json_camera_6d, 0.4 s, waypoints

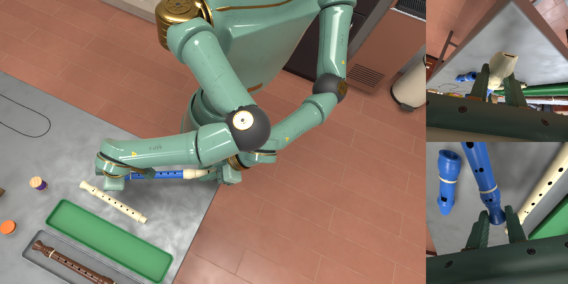R -280 96 810, -33 31 89, 5 95 -31, 25. L -27 91 839, -71 35 62, 7 90 -43, 23. Camera 852, 9 -44 -89
{"right": {"position": [-0.280, 0.096, 0.810], "rotation": [0.941, 0.060, 0.333, 0.049, 0.949, -0.311], "gripper": 0.025}, "left": {"position": [-0.027, 0.091, 0.839], "rotation": [0.705, 0.259, 0.660, 0.073, 0.899, -0.431], "gripper": 0.023}}

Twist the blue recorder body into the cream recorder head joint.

{"right": {"position": [-0.279, 0.099, 0.817], "rotation": [0.942, 0.062, 0.331, 0.046, 0.949, -0.311], "gripper": 0.000}, "left": {"position": [-0.027, 0.094, 0.845], "rotation": [0.705, 0.261, 0.660, 0.073, 0.899, -0.433], "gripper": 0.000}}
